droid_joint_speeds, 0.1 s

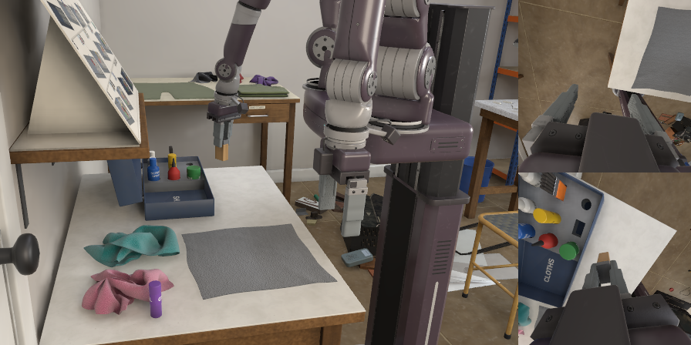R joints 35 1 76 84 -8 14 28, 310 -374 134, 6 -9 -99, -82 -57 0, 22. L joints 43 23 4 144 0 8 -43, 236 355 222, 0 0 -100, 1 -100 0, 94. Torso joints 794. Base. Camera 554 1064 574, -23 -91 -35, -97 23 3

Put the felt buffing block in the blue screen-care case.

[-0.12, 0.17, -0.03, -0.35, -0.13, 0.18, 0.86, 0.81, 0.01, 0.00, 0.00, 0.00, 0.01, 0.00, -0.02, 0.00, 0.000, 0.000, 0.000, 0.00]
